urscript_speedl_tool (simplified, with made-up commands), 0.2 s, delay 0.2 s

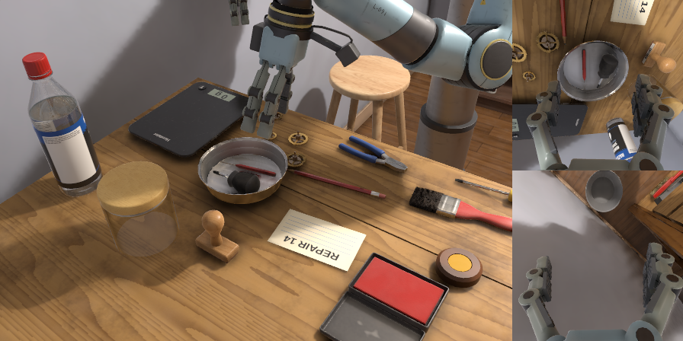R -82 529 1271, 0 100 0, 13 0 -99, 104. L -7 434 636, -23 96 -16, -38 -24 -89, 86. Camera 563, -4 64 76, 100 6 0

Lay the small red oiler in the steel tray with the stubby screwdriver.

right: speedl(in_tool([0.001, -0.001, 0.000, 0.00, 0.00, 0.00]), a=5)
right: rq_move(0)
left: speedl(in_tool([0.031, -0.001, -0.020, 0.00, -0.04, 0.01]), a=5)
left: rq_move(0)
